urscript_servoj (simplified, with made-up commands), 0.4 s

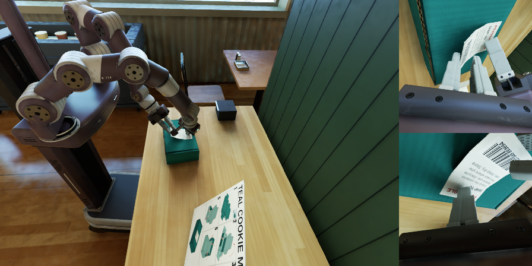R joints -18 55 21 70 43 38 -73, 492 45 874, -7 41 -91, -81 50 29, 0. L joints -29 -6 89 84 15 -28 -69, 406 31 900, 61 -20 -77, 79 22 58, 20. Torso joints 764. Base. Camera 560 -656 1545, -1 72 -69, 100 5 3
right: servoj([-0.3062, 0.9542, 0.3745, 1.2295, 0.7419, 0.6636, -1.2770])
right: rq_move(255)
left: servoj([-0.4998, -0.1008, 1.5620, 1.4629, 0.2636, -0.4876, -1.1962])
left: rq_move(200)
set_torso([0.764])
set_base([0.000, 0.000, 0.0000])

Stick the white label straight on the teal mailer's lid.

right: servoj([-0.3062, 0.9598, 0.3774, 1.2268, 0.7440, 0.6575, -1.2824])
left: servoj([-0.5259, -0.2646, 1.4909, 1.6553, 0.2726, -0.3433, -1.1515])
set_base([0.000, 0.000, -0.0002])
